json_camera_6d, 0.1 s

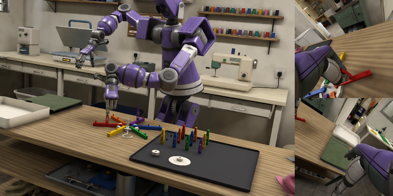R -383 -201 1968, -9 97 22, -56 13 -82, 96, tips 15 -12 123, 21 106 124, 4 106 125, -13 107 122. L -193 72 1517, -11 98 18, -22 -20 96, 2, tips 13 -34 124, 16 -59 125, 7 -44 63, -10 -38 59. Base. Camera 489, 9 -97 -22
{"right": {"position": [-0.383, -0.201, 1.968], "rotation": [0.826, 0.196, -0.528, -0.556, 0.133, -0.821], "gripper": 0.096, "thumb": [0.015, -0.012, 0.123], "index": [0.021, 0.106, 0.124], "middle": [0.004, 0.106, 0.125], "ring": [-0.013, 0.107, 0.122]}, "left": {"position": [-0.193, 0.072, 1.517], "rotation": [-0.971, -0.064, -0.232, -0.216, -0.201, 0.956], "gripper": 0.002, "thumb": [0.013, -0.034, 0.124], "index": [0.016, -0.059, 0.125], "middle": [0.007, -0.044, 0.063], "ring": [-0.010, -0.038, 0.059]}, "base": [0.000, 0.000, 0.000]}

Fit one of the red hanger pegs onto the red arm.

{"right": {"position": [-0.382, -0.200, 1.968], "rotation": [0.826, 0.198, -0.527, -0.556, 0.134, -0.821], "gripper": 0.096, "thumb": [0.015, -0.012, 0.123], "index": [0.021, 0.106, 0.124], "middle": [0.004, 0.106, 0.125], "ring": [-0.013, 0.107, 0.122]}, "left": {"position": [-0.192, 0.064, 1.515], "rotation": [-0.971, -0.062, -0.233, -0.216, -0.201, 0.955], "gripper": 0.005, "thumb": [0.014, -0.031, 0.124], "index": [0.015, -0.063, 0.125], "middle": [0.007, -0.044, 0.064], "ring": [-0.010, -0.037, 0.059]}, "base": [0.000, 0.000, 0.000]}
